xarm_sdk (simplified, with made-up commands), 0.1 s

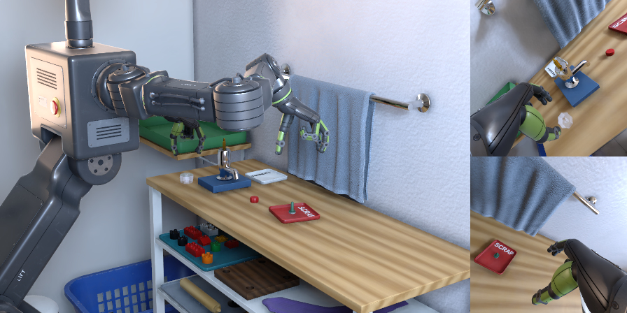R 419 -351 223, -1 1 -100, 94 -33 -1, 93, tips 15 -7 124, 24 101 125, 7 101 126, -10 40 66, -22 39 60. L 418 162 103, 0 1 -100, -98 21 0, 56, tips 15 -12 124, 24 -82 125, 6 -83 126, -10 -40 66, -21 -39 59. Base. Camera -691 -1605 681, 57 78 -28, 81 -59 0
right.set_servo_cartesian([418.9, -350.5, 222.6, -179.4, -0.4, 70.6])
right.set_gripper_position(821)
right.move_thumb(15.0, -7.1, 124.2)
right.move_index(23.6, 100.6, 125.3)
right.move_middle(6.7, 100.6, 125.7)
right.move_ring(-9.7, 39.7, 65.9)
right.move_little(-21.6, 39.2, 59.6)
left.set_servo_cartesian([417.8, 161.6, 103.1, -179.9, 0.7, -102.0])
left.set_gripper_position(493)
left.move_thumb(15.1, -11.5, 124.4)
left.move_index(23.9, -81.8, 125.5)
left.move_middle(6.5, -82.6, 125.7)
left.move_ring(-9.6, -40.3, 65.8)
left.move_little(-21.0, -38.7, 59.4)
base.move(0.0, 0.0, 0.0)

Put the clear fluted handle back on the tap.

right.set_servo_cartesian([419.4, -350.8, 222.8, -179.4, -0.5, 70.6])
right.set_gripper_position(816)
right.move_thumb(15.3, -6.8, 124.4)
right.move_index(23.9, 101.0, 125.4)
right.move_middle(6.7, 100.8, 125.7)
right.move_ring(-9.8, 39.9, 65.2)
right.move_little(-21.1, 39.2, 59.8)
left.set_servo_cartesian([417.1, 162.4, 72.1, -180.0, 0.8, -102.0])
left.set_gripper_position(497)
left.move_thumb(15.2, -11.6, 124.4)
left.move_index(24.0, -81.5, 125.4)
left.move_ring(-9.6, -40.4, 65.4)
left.move_little(-20.7, -38.7, 59.4)
